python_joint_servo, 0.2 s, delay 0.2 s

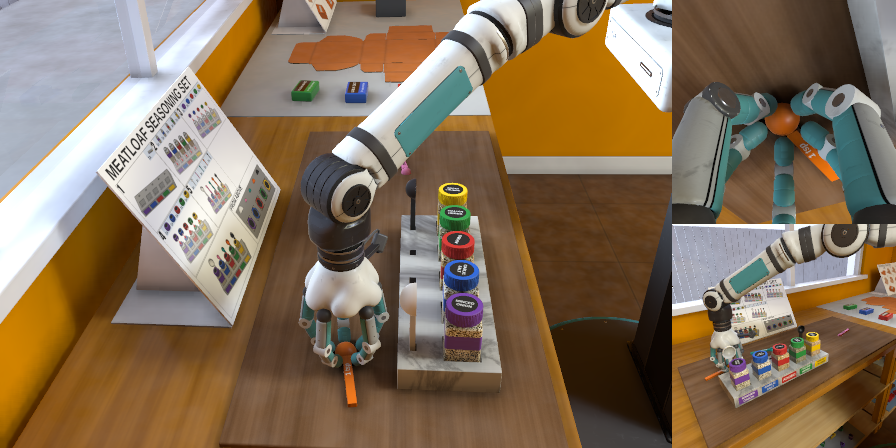R joints -40 84 35 0 61 -58, 617 472 24, 0 0 -100, -14 99 0, 31, tips 0 -23 146, 22 -7 146, 14 19 147, -14 19 147, -22 -7 146. Torso joints 756. Base. Camera 545 1164 660, 9 -84 -53, -100 -8 -4
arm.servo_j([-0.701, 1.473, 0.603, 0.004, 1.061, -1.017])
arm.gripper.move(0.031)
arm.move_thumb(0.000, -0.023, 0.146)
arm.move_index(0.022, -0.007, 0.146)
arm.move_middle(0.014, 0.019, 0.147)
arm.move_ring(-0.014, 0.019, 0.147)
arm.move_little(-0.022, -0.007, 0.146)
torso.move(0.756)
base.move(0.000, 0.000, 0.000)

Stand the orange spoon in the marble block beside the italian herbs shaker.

arm.servo_j([-0.701, 1.476, 0.605, 0.001, 1.059, -1.013])
arm.gripper.move(0.004)
arm.move_thumb(0.000, 0.001, 0.132)
arm.move_index(-0.010, 0.003, 0.124)
arm.move_middle(-0.007, -0.009, 0.124)
arm.move_ring(0.007, -0.008, 0.124)
arm.move_little(0.010, 0.003, 0.124)
